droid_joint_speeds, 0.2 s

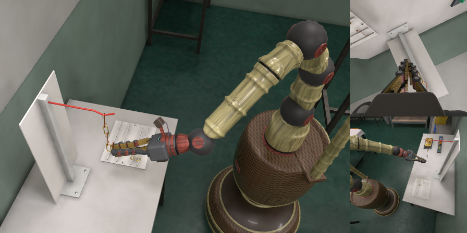R joints -23 4 25 102 -106 39 -28, 740 123 232, 88 -28 -37, 42 82 38, 0. Torso joints 25. Base. Camera 737 744 1138, -18 -62 -76, -98 20 6

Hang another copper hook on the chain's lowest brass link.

[0.04, -0.01, -0.02, 0.01, -0.05, -0.11, -0.11, 1.00, 0.000, 0.000, 0.000, 0.00]
